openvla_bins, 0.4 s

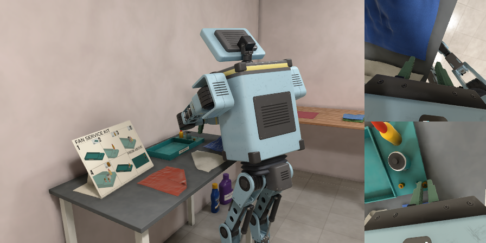R 127 72 2055, -13 93 35, 56 -22 80, 13. L 327 138 1782, 4 97 24, 84 10 -54, 52. Base. Camera 635, -4 -97 -24

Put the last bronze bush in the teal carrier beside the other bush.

128 128 128 128 128 128 19 129 128 127 128 129 129 128 128 128 128
